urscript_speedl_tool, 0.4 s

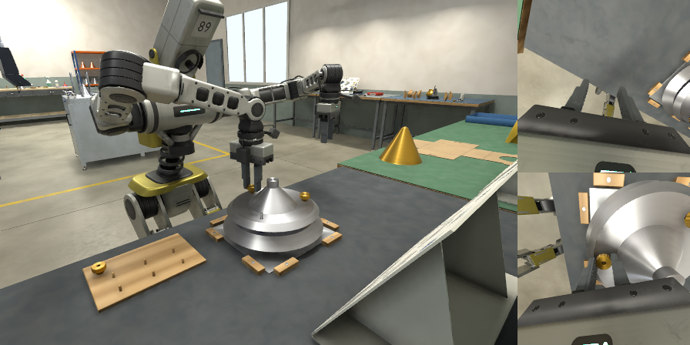R -22 297 727, 0 100 0, 82 0 -57, 26. L 234 222 970, 0 100 0, -51 0 -86, 52. Base. Camera 1224, 0 34 94, 100 1 0

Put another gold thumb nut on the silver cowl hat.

speedl(in_tool([0.001, 0.001, 0.000, 0.02, -0.01, 0.02]), a=5) # right
rq_move(163) # right
speedl(in_tool([0.000, 0.000, 0.000, 0.00, 0.00, 0.00]), a=5) # left
rq_move(135) # left
set_base([0.000, 0.000, 0.000])
